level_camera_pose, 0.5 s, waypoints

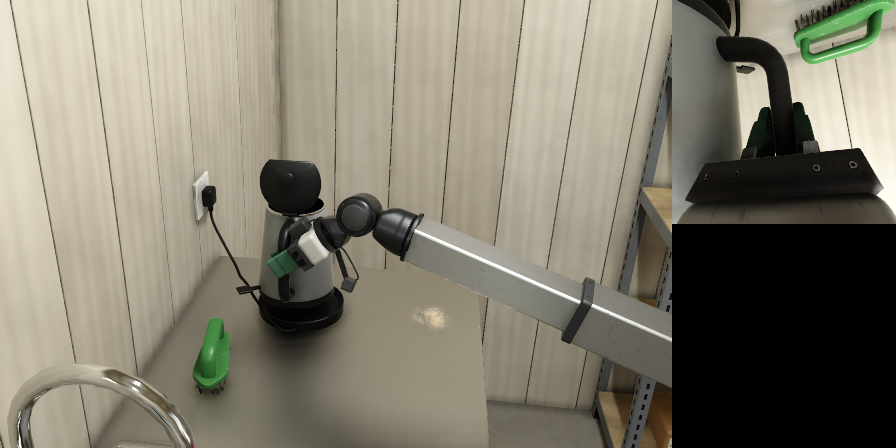R -98 616 1139, -80 59 8, -14 -5 -99, 24. Camera 790, 1 42 91, 100 -1 0
R476654535420559508486495401024

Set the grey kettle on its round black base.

R478658535420559511486499401000
